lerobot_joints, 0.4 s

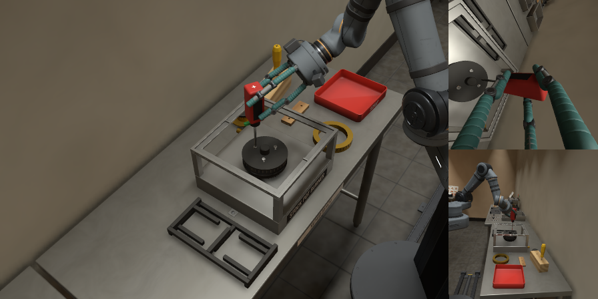R joints -31 98 33 125 61 73 -116, 559 -112 311, 82 29 -49, 23 62 75, 60. Torso joints 860. Base. Camera 609 791 1087, 3 -69 -72, -100 3 -7
{"j1.pos": -30.9, "j2.pos": 97.7, "j3.pos": 33.0, "j4.pos": 125.3, "j5.pos": 61.3, "j6.pos": 72.8, "j7.pos": -115.7, "grip.pos": 47, "t1.pos": 859.6, "forward.pos": 0.0, "left.pos": 0.0, "turn_left.pos": 0.0}

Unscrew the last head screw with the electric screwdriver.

{"j1.pos": -28.2, "j2.pos": 97.0, "j3.pos": 35.3, "j4.pos": 122.4, "j5.pos": 59.3, "j6.pos": 73.9, "j7.pos": -115.8, "grip.pos": 31, "t1.pos": 859.8, "forward.pos": 0.0, "left.pos": 0.0, "turn_left.pos": 0.0}
